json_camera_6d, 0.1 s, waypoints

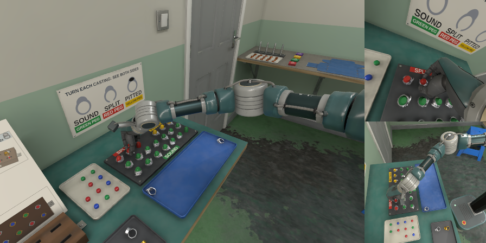R -207 107 777, -12 87 47, -60 -44 67, 12, tips 15 26 125, 15 64 126, 7 43 72, -10 40 64, -22 40 57. Base. Camera 550, 1 -84 -55
{"arm": {"position": [-0.207, 0.107, 0.777], "rotation": [-0.791, 0.200, -0.578, -0.600, -0.441, 0.668], "gripper": 0.012, "thumb": [0.015, 0.026, 0.125], "index": [0.015, 0.064, 0.126], "middle": [0.007, 0.043, 0.072], "ring": [-0.010, 0.040, 0.064], "little": [-0.022, 0.040, 0.057]}, "base": [0.000, 0.000, 0.000]}

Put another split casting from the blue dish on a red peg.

{"arm": {"position": [-0.205, 0.094, 0.769], "rotation": [-0.789, 0.196, -0.583, -0.602, -0.437, 0.668], "gripper": 0.018, "thumb": [0.015, 0.022, 0.125], "index": [0.015, 0.069, 0.126], "middle": [0.007, 0.043, 0.071], "ring": [-0.010, 0.041, 0.064], "little": [-0.021, 0.040, 0.057]}, "base": [0.000, 0.000, 0.000]}
